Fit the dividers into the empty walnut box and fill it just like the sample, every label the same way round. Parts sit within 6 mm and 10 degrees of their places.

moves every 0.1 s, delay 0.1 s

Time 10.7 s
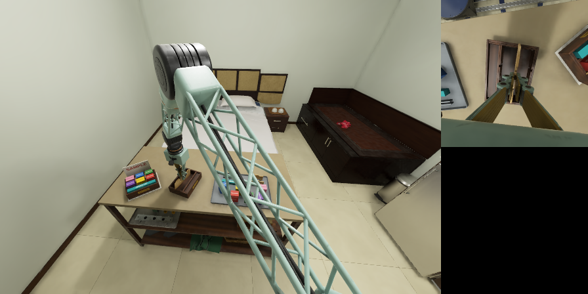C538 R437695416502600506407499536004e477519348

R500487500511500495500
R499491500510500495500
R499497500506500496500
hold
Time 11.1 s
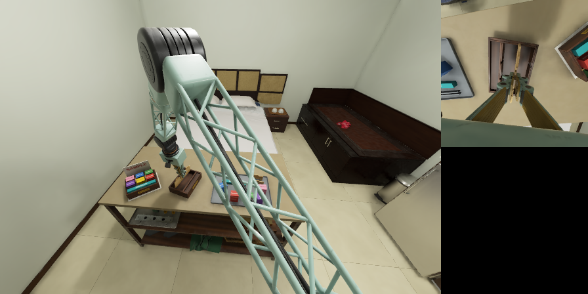C538 R437690416507598520406499535004e474514341

hold
hold
R501500500
R501501501
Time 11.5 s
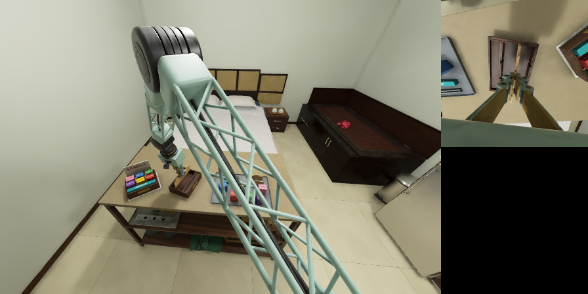C538 R437690416508597521407500535004e473514341

R501502501
R500503500
R500504500
R500504500
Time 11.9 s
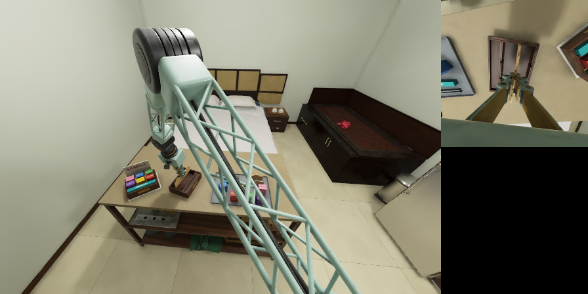C538 R437692416508597521406500535004e473515342

R501504500
R501503501
R500503501501501500500
R500503500502501500500
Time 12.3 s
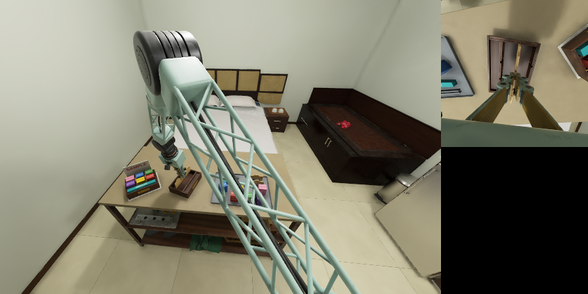C538 R437693416508597521407500536004e473516342

R500504499503500499500
R500505499
R499506499501500499500
R499506499
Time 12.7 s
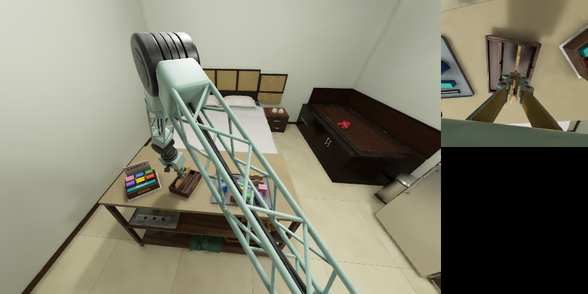C538 R437695416509597524407500536004e471517342

R500505499
R500505500
R500505500
R500506500
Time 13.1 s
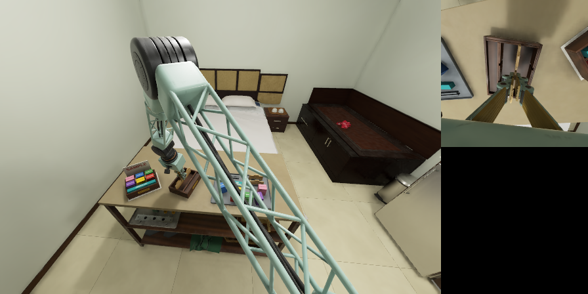C538 R437698416509597524407500536004e470519343

R500505500
R500505500
R500505500
R500506500
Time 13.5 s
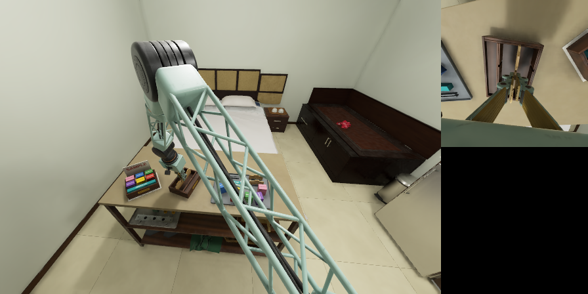C538 R437700416509597524407500536004e470520343

R500506500
R500506500
R500506500
R500506500
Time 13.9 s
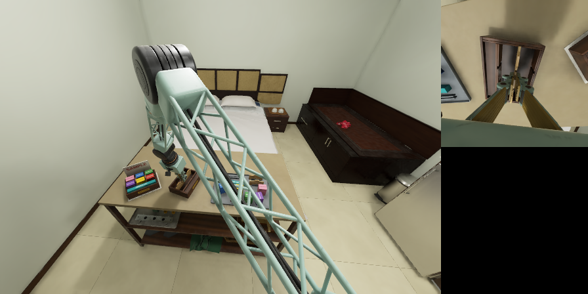C538 R437703416509597524407500536004e469522344

R500505500
R500504500
hold
hold
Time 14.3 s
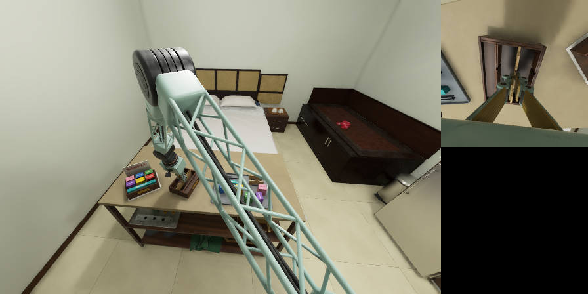C538 R437704416509597524407500536004e469523345

R500500500
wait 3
R500500500500500500510
R500500500500500500508
hold
hold
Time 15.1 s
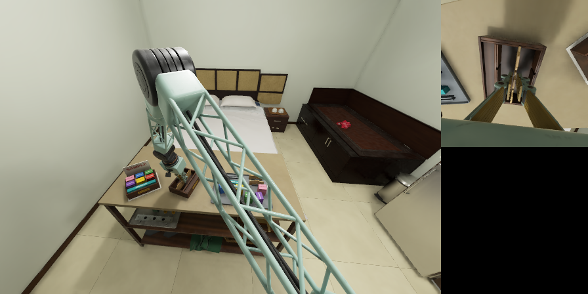C538 R437704416509597524407500536016e469523345

hold
hold
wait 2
R500490500
R500478500
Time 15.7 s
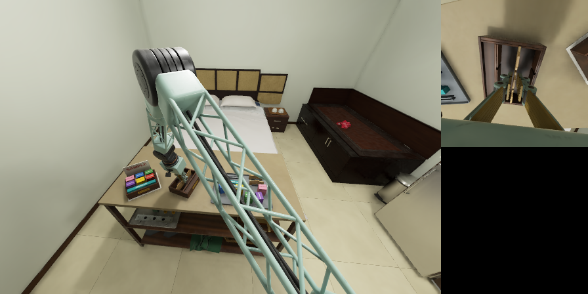C538 R437703416509597524407500536014e469522344

R501467499
R504464500499501500503
R517467501498505500503
R532473503498510500503
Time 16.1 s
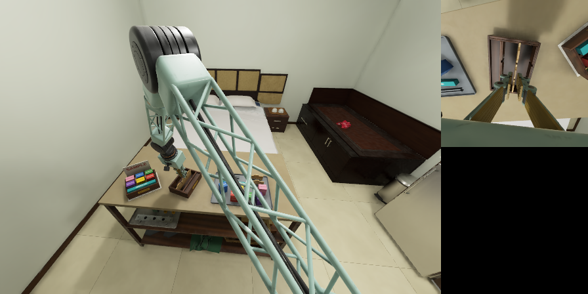C538 R440688416509597524408499539017e475511340

R548483505497515501500
R557490505496518501500
R563497505496519502500
R562499506496519502500
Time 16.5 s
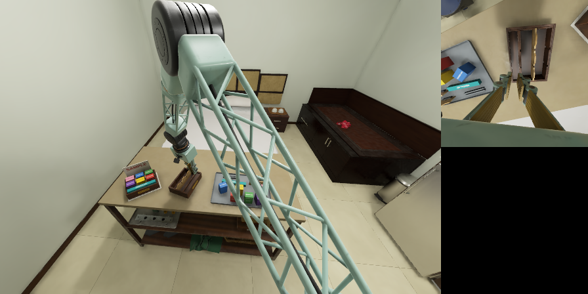C538 R463682418511598517420499560017e490504343

R563500505496519501500
R562501506496519501500
R562501505497519502500
R562500505497519502500
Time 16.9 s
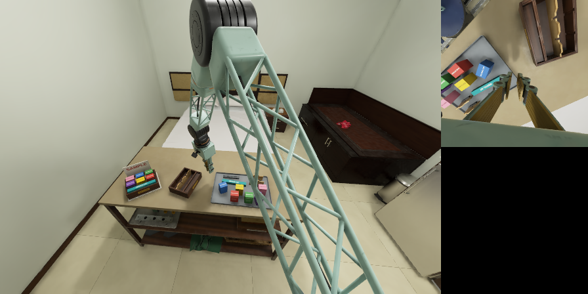C538 R490683420511599509441499581017e507502350

R561499506498519502500
R561500506498519502500
R562501505498518502500
R561501505498518502500
